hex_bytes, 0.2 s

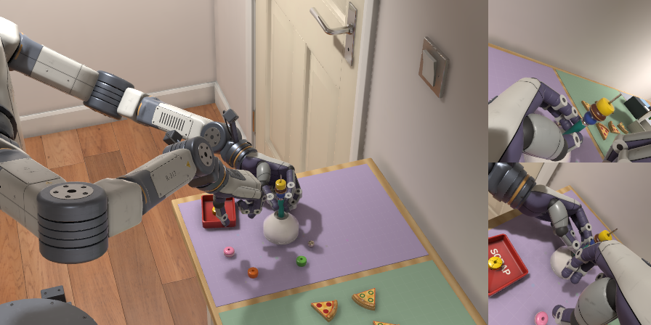R -22 1085 1161, 0 100 0, 85 0 52, 38, tips 15 20 124, 24 73 125, 6 73 125, -10 40 66, -21 39 59. L 65 1097 1204, 10 21 -97, -99 1 -10, 6, tips 15 -35 125, 24 -56 126, 6 -57 125, -10 -43 56, -22 -42 51. Camera 1973, -1 63 77, 100 1 0

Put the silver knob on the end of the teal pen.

7AE7449698028028229A2800800800800800800800800800800800800800800800800800800800800800FFF800800800800800800800800800800800800800800800
